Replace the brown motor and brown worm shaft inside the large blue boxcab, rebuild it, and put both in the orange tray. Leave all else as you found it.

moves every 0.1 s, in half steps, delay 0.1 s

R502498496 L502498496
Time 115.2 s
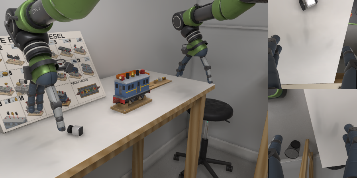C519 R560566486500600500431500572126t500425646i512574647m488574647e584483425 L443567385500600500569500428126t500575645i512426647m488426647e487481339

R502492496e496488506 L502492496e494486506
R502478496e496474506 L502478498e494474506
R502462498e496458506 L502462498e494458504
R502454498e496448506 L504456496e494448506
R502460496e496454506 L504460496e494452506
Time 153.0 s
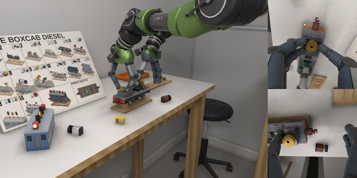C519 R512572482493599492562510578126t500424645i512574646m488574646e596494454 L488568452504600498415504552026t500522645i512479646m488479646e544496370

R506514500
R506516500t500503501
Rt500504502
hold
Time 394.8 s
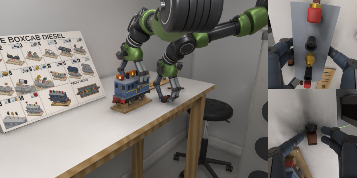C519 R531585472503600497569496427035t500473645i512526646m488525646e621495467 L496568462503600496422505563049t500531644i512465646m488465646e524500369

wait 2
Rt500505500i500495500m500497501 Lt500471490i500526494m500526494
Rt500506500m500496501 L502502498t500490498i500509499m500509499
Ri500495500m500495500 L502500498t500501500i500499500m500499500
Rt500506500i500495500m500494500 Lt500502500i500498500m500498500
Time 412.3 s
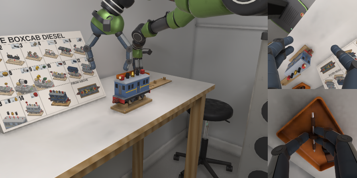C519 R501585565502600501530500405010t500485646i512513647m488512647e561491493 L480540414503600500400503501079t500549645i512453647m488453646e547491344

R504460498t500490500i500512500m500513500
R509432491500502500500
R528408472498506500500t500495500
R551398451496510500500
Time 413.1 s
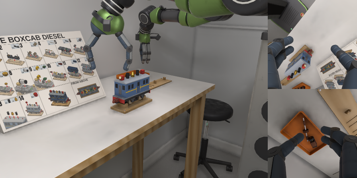C519 R512562554501600499523499403035t500473646i512526647m488526647e577498478 L480540414503600500400503501079t500549645i512453647m488453646e547491344

R542466461
R519484483
hold
hold
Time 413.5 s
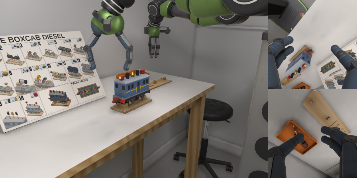C519 R521554546501600497518497402035t500473646i512526647m488526647e585500470 L480540414503600500400503501079t500549645i512453647m488453646e547491344

hold
hold
hold
hold
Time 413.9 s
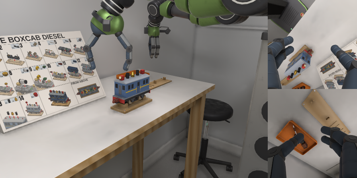C519 R521554546501600497518497402035t500473646i512526647m488526647e585500470 L480540414503600500400503501079t500549645i512453647m488453646e547491344

hold
hold
hold
hold
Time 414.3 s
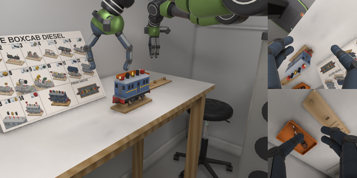C519 R521554546501600497518497402035t500473646i512526647m488526647e585500470 L480540414503600500400503501079t500549645i512453647m488453646e547491344

hold
hold
hold
hold
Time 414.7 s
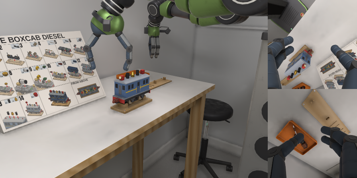C519 R521554546501600497518497402035t500473646i512526647m488526647e585500470 L480540414503600500400503501079t500549645i512453647m488453646e547491344

done
